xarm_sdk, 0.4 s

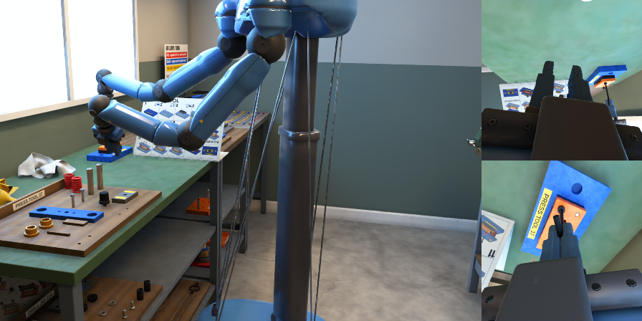R 562 -613 996, 0 0 -100, 99 13 0, 5. L 526 -163 991, -15 -59 -79, 84 -50 21, 22. Base. Camera 487 1535 1376, -24 -94 -24, -97 24 2
right.set_servo_cartesian([562.2, -613.1, 995.5, 179.9, 0.0, 97.5])
right.set_gripper_position(47)
left.set_servo_cartesian([526.2, -163.4, 991.3, 165.2, 34.8, 50.5])
left.set_gripper_position(196)
base.move(0.0, 0.0, 0.0)

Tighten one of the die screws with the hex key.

right.set_servo_cartesian([562.1, -613.4, 993.7, 179.9, 0.1, 97.5])
right.set_gripper_position(0)
left.set_servo_cartesian([526.2, -163.3, 991.3, 165.2, 34.7, 50.5])
base.move(0.1, 0.1, 0.0)
